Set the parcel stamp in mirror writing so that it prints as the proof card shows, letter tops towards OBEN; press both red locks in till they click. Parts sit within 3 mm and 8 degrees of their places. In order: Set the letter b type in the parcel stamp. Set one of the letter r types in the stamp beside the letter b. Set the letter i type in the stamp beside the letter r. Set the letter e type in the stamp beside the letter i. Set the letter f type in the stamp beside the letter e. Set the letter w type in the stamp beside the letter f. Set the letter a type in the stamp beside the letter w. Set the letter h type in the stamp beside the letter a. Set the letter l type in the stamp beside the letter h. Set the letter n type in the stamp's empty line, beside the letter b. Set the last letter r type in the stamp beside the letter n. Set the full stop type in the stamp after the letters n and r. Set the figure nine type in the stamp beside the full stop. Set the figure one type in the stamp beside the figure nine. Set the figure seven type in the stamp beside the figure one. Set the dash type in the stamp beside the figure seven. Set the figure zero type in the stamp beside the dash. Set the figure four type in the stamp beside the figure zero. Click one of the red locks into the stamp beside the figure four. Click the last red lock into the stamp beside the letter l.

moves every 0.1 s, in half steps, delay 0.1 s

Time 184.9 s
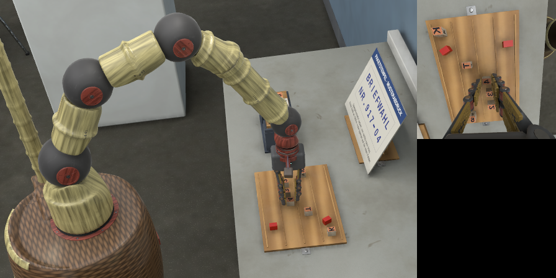C539 R517831582500600500400500503026e456678564

R498498500
hold
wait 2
R498496498500500498489
hold
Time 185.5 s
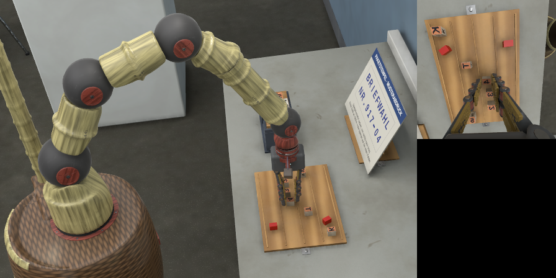C539 R517831582500600500400500503026e456678564

hold
Re520502504
hold
hold
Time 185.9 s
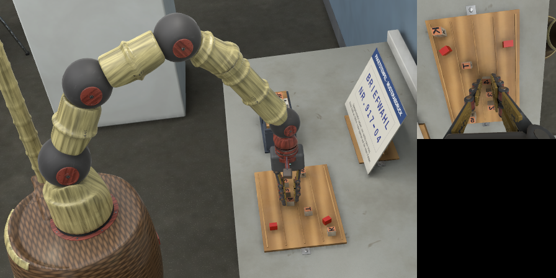C539 R517831582501600500400501503022e456677564

hold
R498498500500500500491
hold
hold
